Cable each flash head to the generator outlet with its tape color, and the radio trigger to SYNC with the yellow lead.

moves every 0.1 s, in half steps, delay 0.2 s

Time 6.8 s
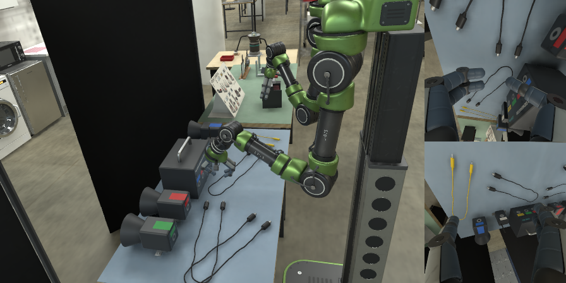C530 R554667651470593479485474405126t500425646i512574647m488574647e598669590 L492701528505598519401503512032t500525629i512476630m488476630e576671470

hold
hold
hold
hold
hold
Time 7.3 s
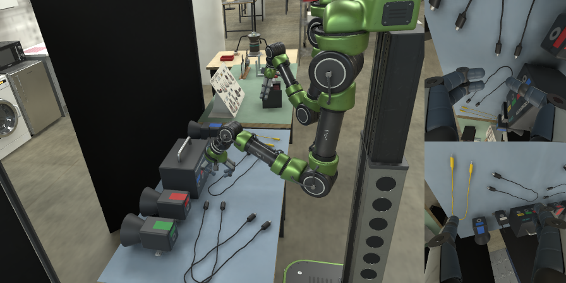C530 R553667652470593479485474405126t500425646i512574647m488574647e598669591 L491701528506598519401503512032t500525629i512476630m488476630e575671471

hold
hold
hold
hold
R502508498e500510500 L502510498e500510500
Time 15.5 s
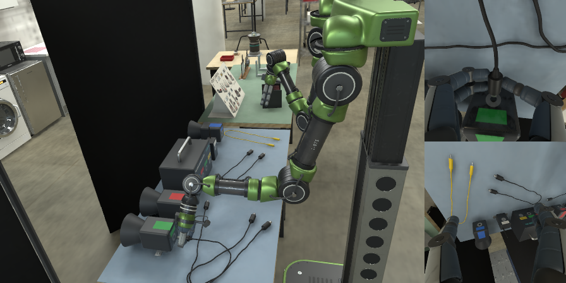C530 R553676651470593479485474405126t500425646i512574647m488574647e598678590 L455734474483598510474505404015t500516628i512484630m488484630e554676471

L486498503
L486498503
L486498503
L490498502
Lt500485491i500514492m500515492
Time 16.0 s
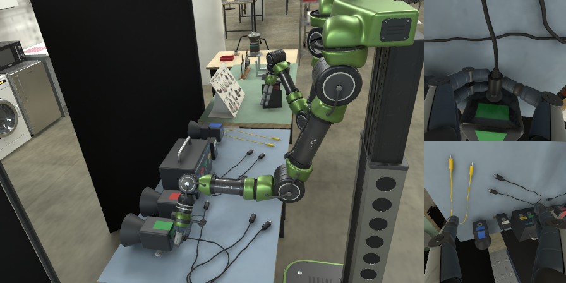C530 R553676651470593479485474405126t500425646i512574647m488574647e598678590 L451734475484598510473505404015t500516628i512484630m488484630e550675472

Lt500482490i500516491m500517491
Lt500480487i500517489m500518489
Lt500480486i500518489m500519489
hold
L492498502
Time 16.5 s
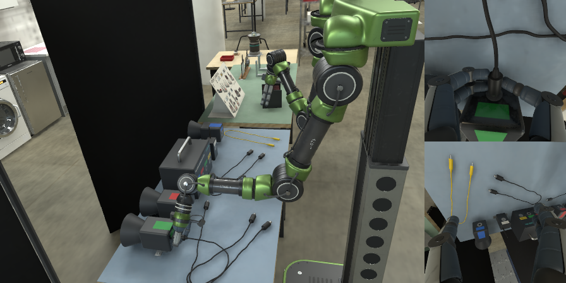C530 R553676651470593479485474405126t500425646i512574647m488574647e598678591 L451734475484598510473505404015t500516627i512484630m488484630e549674472

L488498503
L482498504
L480498504
L477498505
L477496505
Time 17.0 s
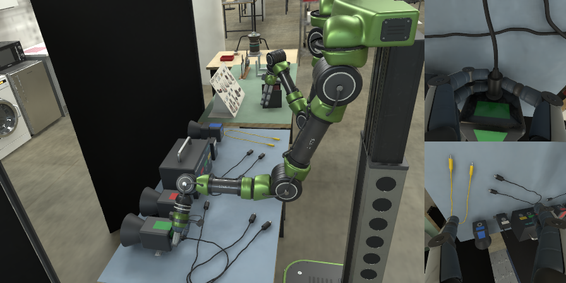C530 R553676651470593479485474405126t500425646i512574647m488574647e598678591 L450735475484598510473505404015t500516627i512484629m488484630e548674472

L477496505
hold
L488496503t500480485i500517491
L494496501
L500496500
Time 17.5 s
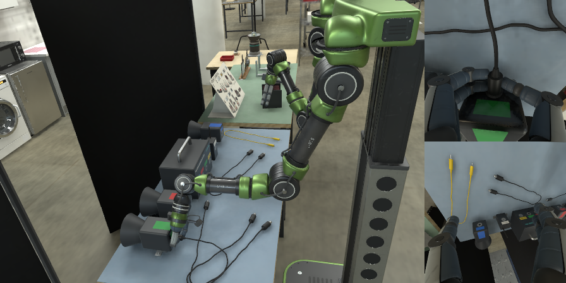C530 R554676651470593479485474405126t500425646i512574647m488574647e598678591 L448735475484598510473505404015t500516627i512484629m488484630e546673473

L506496499
L508496498
hold
hold
hold
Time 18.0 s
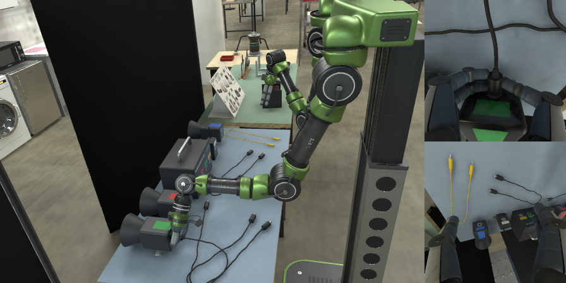C530 R553676651470593479485474405126t500425646i512574647m488574647e598678591 L449735475483598510473505404015t500516627i512484630m488484630e548674472

L504498501t500484490i500514493m500514493
L502498502t500494497i500505498m500505498
Lt500501500i500499500m500499500
L506496499t500502500i500498500m500498500
L527486494t500503500i500497500m500497500
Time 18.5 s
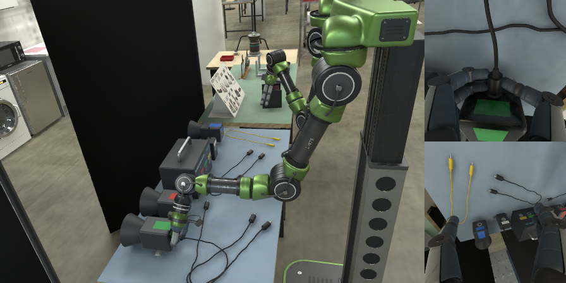C530 R553676651470593479485474405126t500425646i512574647m488574647e598678590 L449734476484598510473505404016t500517627i512483630m488484630e548674472

L553472488500504500500t500503500i500496500m500496500
L584456483500514500500t500506500i500495500m500494500
L609444485498528500500t500505501
L629436497498546502500
L641434515497562503500t500501501
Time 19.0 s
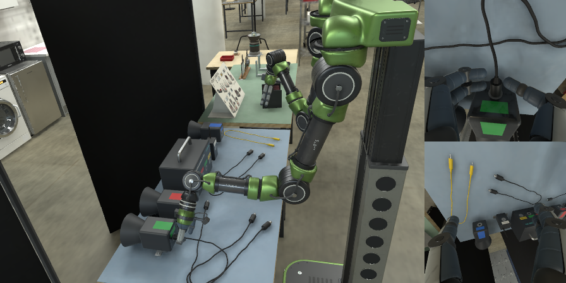C530 R553676651470593479485474405126t500425646i512574647m488574647e598678590 L457730474484598511469505405027t500523628i512478630m488478630e555676471

L639440542497578503500
L630450567497590503500
L611466592497598503500
L588480609497600505500
L562498627499600506500
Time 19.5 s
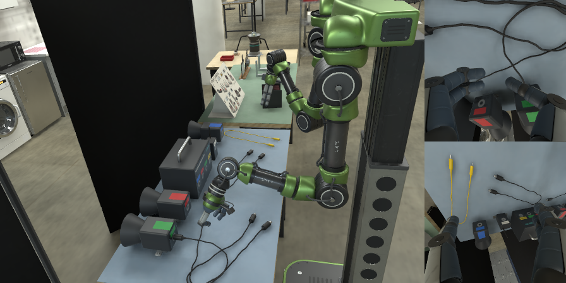C530 R553676651470593479485474405126t500425646i512574647m488574647e598678591 L487717483489598515423502436031t500525629i512477630m488476630e588680465

L540514641499600506500
L512532651501594506500
L487546653501584504500
L457560645503558503500
L434568632502534502500
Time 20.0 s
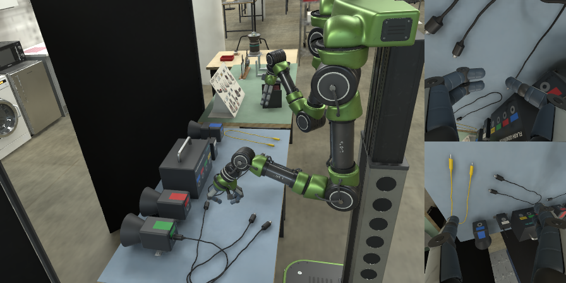C530 R553676651470593479485474405126t500425646i512574647m488574647e598678591 L495719508497598518400498493031t500525629i512477630m488476630e592679462

L420570608
L414566583502506502500
L421556557
L430546536
L453528519
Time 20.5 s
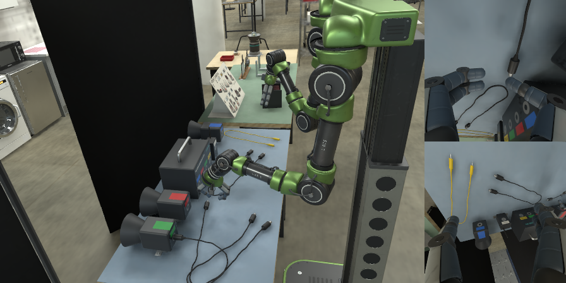C530 R553676652470593479485474405126t500425646i512574647m488574647e598678591 L481733532500598518401497514031t500525629i512477630m488476630e574679471

hold
L492504500
hold
hold
hold
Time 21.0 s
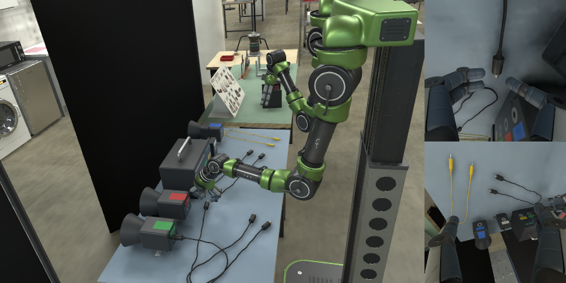C530 R553676651470593479485474405126t500425646i512574647m488574647e598678590 L473738535499598519401497514031t500525629i512477630m488476630e565678477

L499506494499508496500
L496514491500516492500
L495524489499520488500
L495534489500518490500
L496536491498512492500
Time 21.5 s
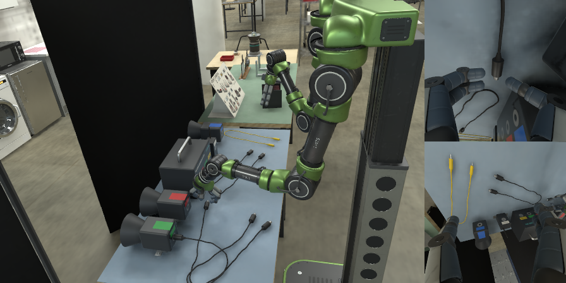C530 R553676651470593479485474405126t500425646i512574647m488574647e598678591 L473740534504598519402500521031t500525629i512477630m488476630e563678477

L498536492
L499528494
L501522496
hold
hold
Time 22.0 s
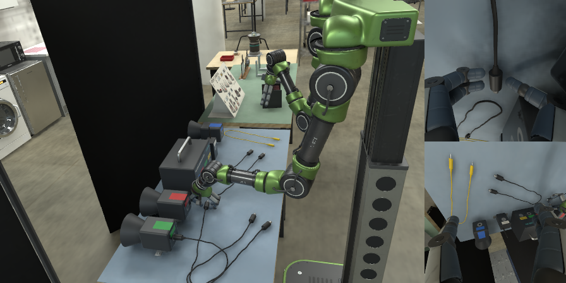C530 R553676651470593479485474405126t500425646i512574647m488574647e598678591 L472746533509598518403504526031t500525629i512477630m488476630e560677478

hold
hold
L504500499502490508500t500501501
L504500499504480516500
L504500499504480516500
hold
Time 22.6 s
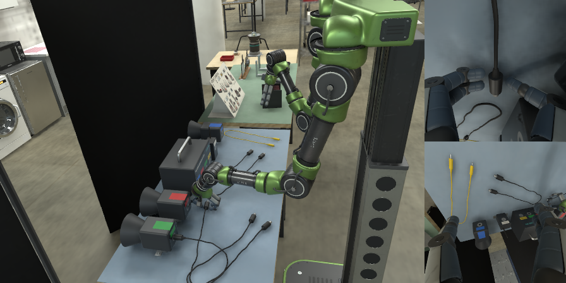C530 R553676651470593479485474405126t500425646i512574647m488574647e598678590 L472748533506598518403502523031t500525629i512477630m488476630e560677478

Li500499501
hold
Li500498502
L502500498i500498502
Lt500495500i500504501m500505500
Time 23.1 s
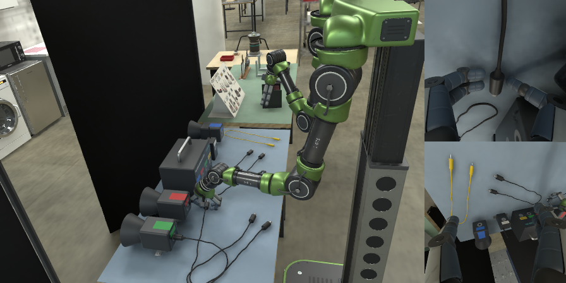C530 R553676651470593479485474405126t500425646i512574647m488574647e598678590 L472748533499598520401496516032t500525630i512477630m488476630e564678477

hold
Lt500495500i500504501
Lt500495499i500504500m500505500
Lt500495500i500504501m500505501
Lt500495500i500504501m500505500
Lt500496498i500502500m500503499
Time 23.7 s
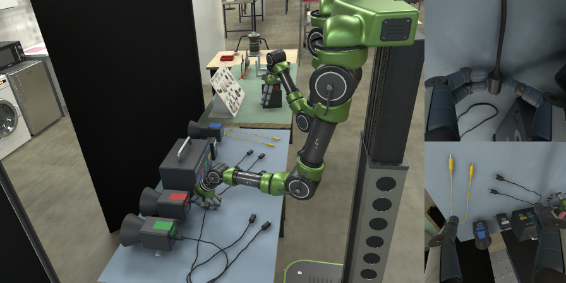C530 R553676651470593479485474405126t500425646i512574647m488574647e598678591 L473748533499598519401496516022t500520630i512481630m488481630e564678477

Lt500487491i500509495m500509494
Lt500479483i500515491m500516490
Lt500478482i500517490m500518489
Lt500479484i500518490m500519489
Lt500480486
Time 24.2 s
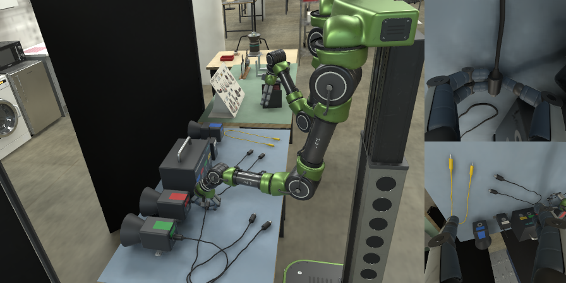C530 R553676651470593479485474405126t500425646i512574647m488574647e598678591 L473748533499598519401496516015t500515627i512483629m488483630e564678477

Lt500481487
Lt500483490i500516492m500517491
L505490497t500487493i500513494m500514493
L514474497
L530454506
L550436521
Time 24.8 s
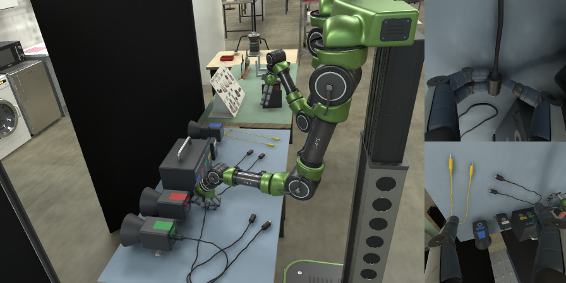C530 R553676651470593479485474405126t500425646i512574647m488574647e598678591 L473748533499598520401496516015t500515627i512483629m488483630e564678477

L564428549499488496500
L573428580500470490500
L572438603500446484500t500484490i500515492m500516491
L565452614501426477500t500482488i500517491m500518490
L553466615504414474500t500480486i500519489m500519488
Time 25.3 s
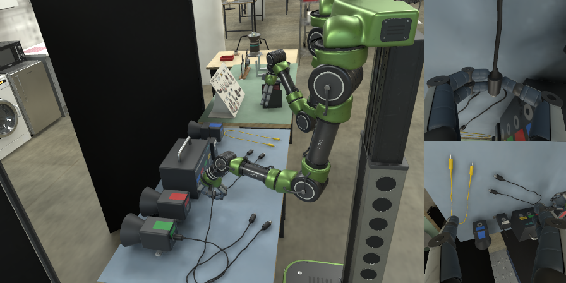C530 R553676651470593479485474405126t500425646i512574647m488574647e598678591 L482736540500598519401498510015t500516627i512483629m488483630e569679476

L542476612508408473500m500519489
L530484606511408475500i500518490
L521492600515408476500t500481488i500517490
L509500594517408478500
L498508589520408479500t500480487i500518490
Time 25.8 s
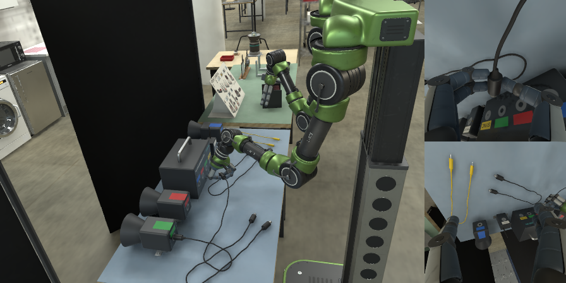C530 R553676652470593479485474405126t500425646i512574647m488574647e598678591 L493729563504597524412515455015t500515627i512483629m488484630e561675491

L483512580521414483500
L470518566520424487500
L462520550519436492500
L457520534516450496500
L465516518510466498500
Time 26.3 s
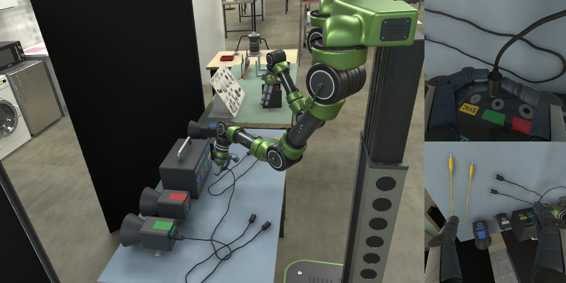C530 R553676652470593479485474405126t500425646i512574647m488574647e598678590 L492731582498592538457534416015t500515627i512483629m488484630e552666506

L477508509506482499500
Lt500482489m500518489
Lt500485492i500515492m500516491
Lt500487494i500513493m500514492
hold
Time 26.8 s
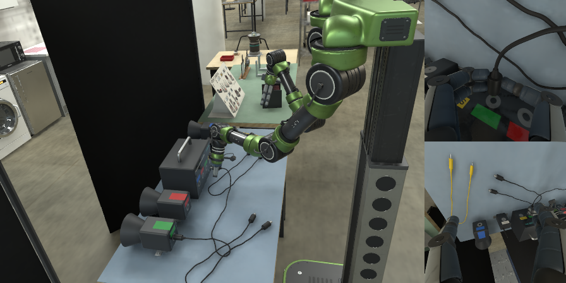C530 R553676651470593479485474405126t500425646i512574647m488574647e598678590 L485734587490590543479540411015t500515627i512483629m488484630e547661511

hold
hold
L503498495t500485491m500513493
hold
hold
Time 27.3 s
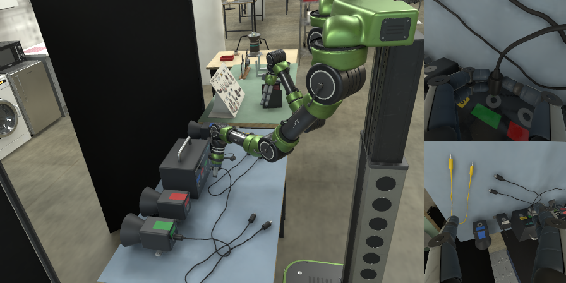C530 R553676651470593479485474405126t500425646i512574647m488574647e598678590 L485734587490590543479541411016t500517629i512484629m488484629e546661511

hold
L490496500500502500500
L480496501500502498500
L476496501
L480496501
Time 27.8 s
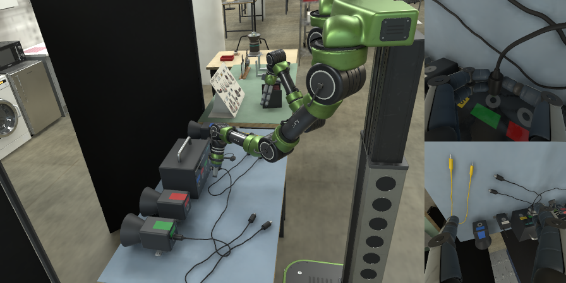C530 R553676651470593479485474405126t500425646i512574647m488574647e598678590 L484734587490590543478541411015t500517629i512484629m488484629e546661511

L484496502
L486496501
L486496501
L486498501
Lt500483490i500513494m500514493
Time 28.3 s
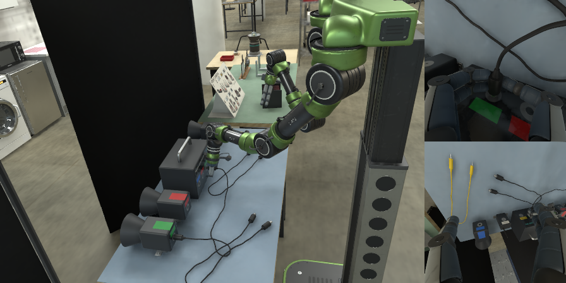C530 R553676651470593479485474405126t500425646i512574647m488574647e598678590 L480734588491590543479540411015t500517629i512484629m488484629e543658514

Lt500481488i500514493m500515492
Lt500479485i500516491m500517490
Lt500478484i500517490m500518490
Lt500479485
hold
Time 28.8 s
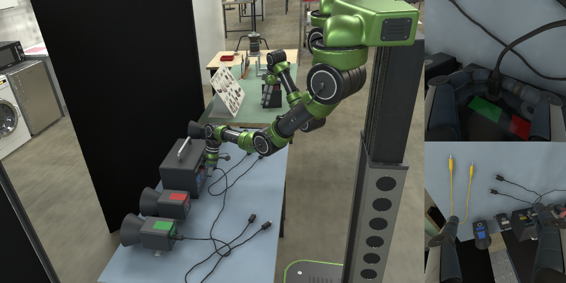C530 R554676651470593479485474405126t500425646i512574647m488574647e598678590 L479734588491590543478540411015t500516628i512484629m488484629e541657515

L492496500
L486496501
L480496502
L478496503
L476496503
L474494504
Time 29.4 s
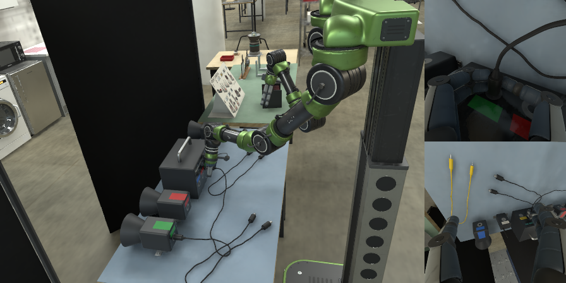C530 R553676651470593479485474405126t500425646i512574647m488574647e598678590 L478734588492590543478540411015t500516628i512484628m488484629e540656515

Lt500478483i500516492m500518491
L482494502
L486494501
L494494499
L500494498
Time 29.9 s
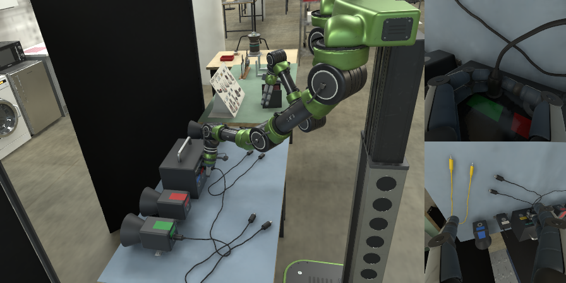C530 R554676651470593479485474405126t500425646i512574647m488574647e598678591 L477735589492590543478540411015t500516628i512484629m488484629e539653517

L503494497
L505494497
hold
hold
hold
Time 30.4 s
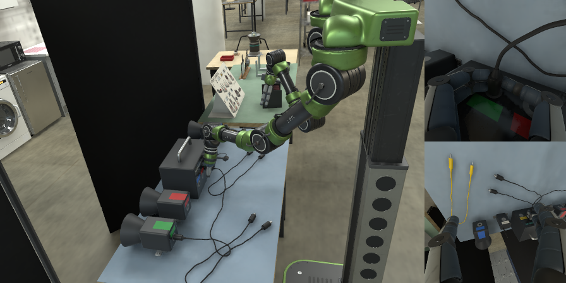C530 R553676652470593479485474405126t500425646i512574647m488574647e598678591 L477734588491590543478540411015t500516628i512484629m488484629e540655516

hold
hold
hold
hold
hold
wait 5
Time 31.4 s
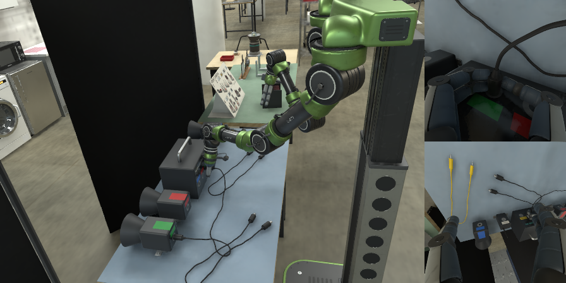C530 R553676651470593479485474405126t500425646i512574647m488574647e598678590 L477734588491590543479541411015t500516628i512484629m488484629e540655516

hold
R477502489495504505500t500504500i500496500m500496500 Lt500483488i500513494m500514493
R450504480492508512500t500512500i500488500m500488500 Lt500494496i500505498m500505498
R415508468486512518500 L502496498t500501500i500499500m500499500
R392508457481516523500t500511499i500489499m500489499 L505492497t500502500i500498500m500498500
R372508441475520526500t500511499i500490499m500490499 L517476492t500502500i500497500m500497500
R363508431471524527500t500511500i500489500m500489500 L531454485t500503500i500496500m500496500
R361506419467526526500t500512500i500488500m500488500 L542434458498502500500t500505500i500495501m500495501
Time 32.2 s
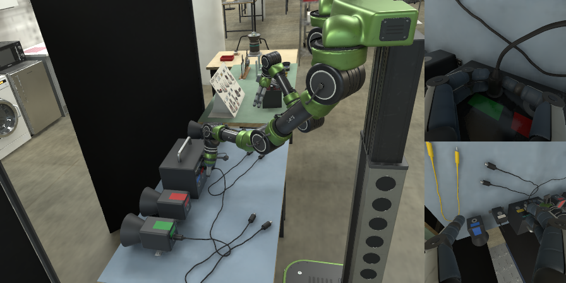C530 R539678646460588474482464408104t500439646i512560647m488560647e595678590 L477734588491590543479541411020t500519629i512482629m488482630e541656515

R363506410465528524500t500513498i500487498m500487498 L545424426497502503500t500505500m500495501
R367504401462528523500t500512494i500488494m500488494 L541424392497502503500i500497501
R371504392461530519500t500513488i500487488m500487488 L534428369497502503500
R377506384458530516500t500512486i500488486m500488486 L528432354497502503500
R384508377457532510500t500511490i500489490m500489490 L525438349497502503500
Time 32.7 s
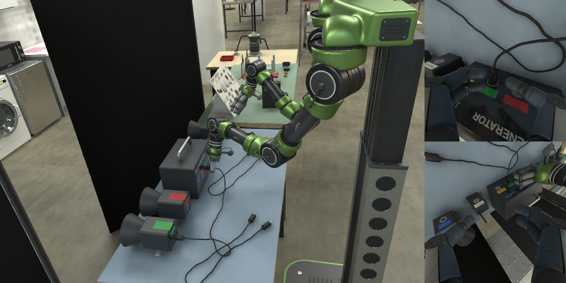C530 R513679631442574465474443422069t500456643i512543644m488543644e592678588 L484722579490590542477539411031t500525629i512478630m488477630e549666505

R393512371456534506500t500511495i500490495m500490495 L522442345497502505500t500500501i500499500
R404514364455534502500t500502499i500500499m500500499 L522446343497502505500
R414518357454536496500t500513493i500490496m500490496 L519448342497504507500
R425522351453536492500t500505498i500497499m500497499 L519450342498504509500
R436528346454538486500t500511495i500491497m500491497 L518452342498504509500
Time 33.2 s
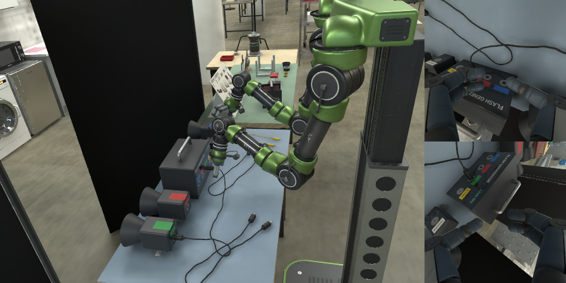C530 R486681604428557461463420453039t500472630i512528631m488528631e587677583 L489708546488591541475537411032t500525630i512476630m488476630e563677482

R450534341455538482500t500497503i500501502m500501502 L515454341495504507500
R466542340457540475500 L515454341493502506500
R480548338460540470500i500503502m500503502 L515456341493502504500
R496552339465540465500 L514456343
R511556340469538462500 L514456343494500501500
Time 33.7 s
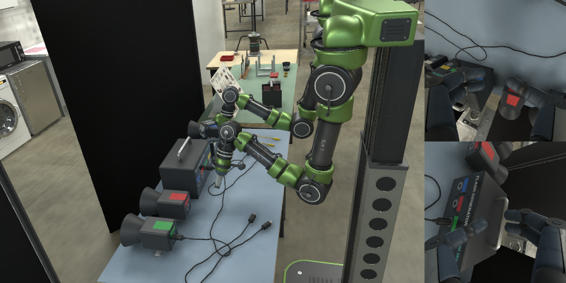C530 R474688572424554464445417492029t500477629i512523631m488523631e585677577 L492698514485591539470534411032t500525630i512476630m488476630e575680470

R528560344472538459500 L511458342494498501500
R542562349476536456500 L511458342494498499500
R558564356481536453500 L511458342494500499500
R569566363485536450500 L511460342494500499500
R583566370490534449500 L511460340
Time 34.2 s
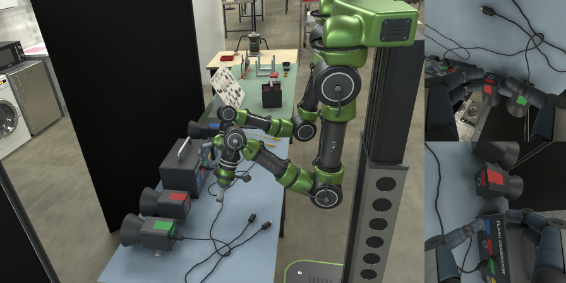C530 R478701540432568472427437526031t500475630i512524631m488524631e584677571 L494689481484592537470531410032t500525630i512476630m488476630e580680467

R593566378494534448500 L511460340494500501500
R603564386501532449500 L509460340
R613564394505532448500 L509462342494500501500
R622562405510532446500 L510464352495500503500
R628560412515532447500 L509468367495500503500
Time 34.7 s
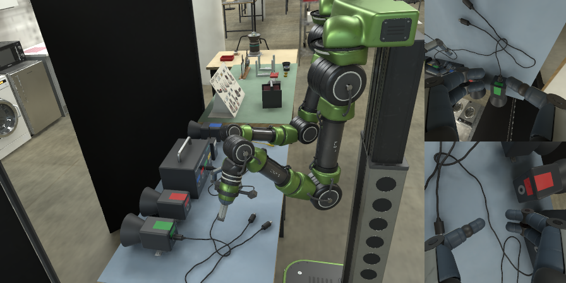C530 R493713516452586482419464546031t500475630i512524631m488524631e585677565 L496682452484592535470529409032t500525630i512476630m488476630e575680466

R634560420519532447500 L508472391495500503500
R634558431523530448500 L506478419495500503500
R623558445527528449500 L505486452
R602556462527526455500 L503492477
R558552485523520464500
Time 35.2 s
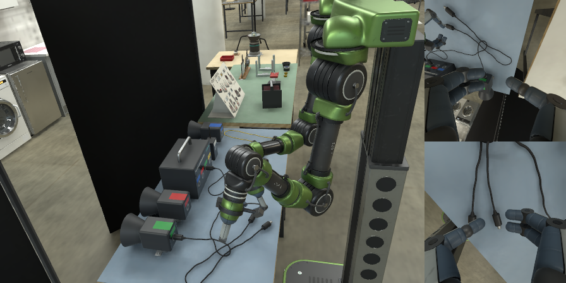C530 R520727498485599500422488562031t500475630i512524631m488524631e585676559 L497676426482593532469526409032t500525630i512476630m488476630e566678458

R519548504515514474500
R496532511509508486500
hold
hold
hold
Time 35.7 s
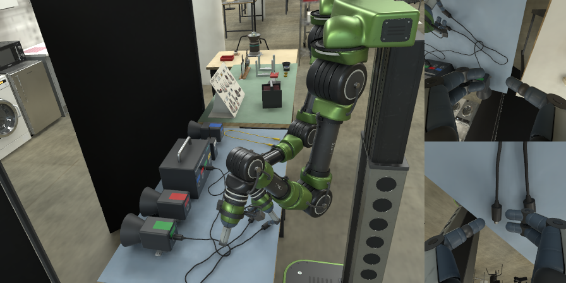C530 R532738495510598515430496571031t500475630i512524631m488524631e581674553 L497675423482593531469525408032t500525630i512476630m488476630e565678457

hold
R502500502
hold
L503498505
hold
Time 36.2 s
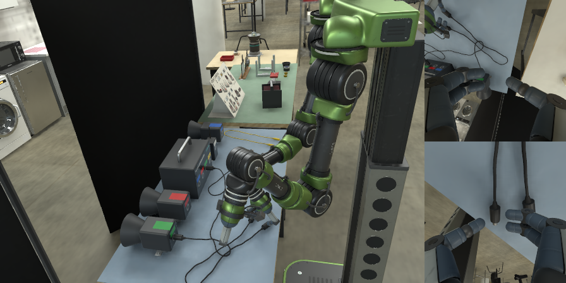C530 R531738495511598516430496571031t500475630i512524631m488524631e580673553 L497675423482593531469525408032t500525630i512476630m488476630e565678457

L503498505
hold
hold
hold
R507514505500508500500
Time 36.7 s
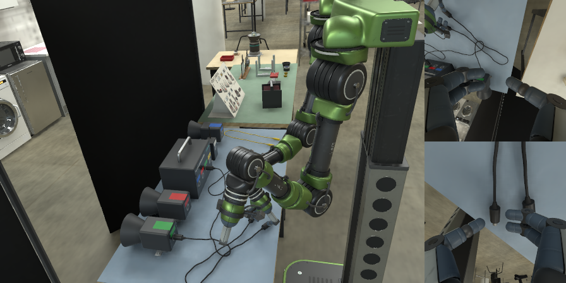C530 R531738495511598516430496571031t500475630i512524631m488524631e580673553 L497675424482593531469525408032t500525630i512476630m488476630e565678457

R510528506500516500500
R512540508500516500500
R510542506498510500500
R507538505
R505530503
R502518502
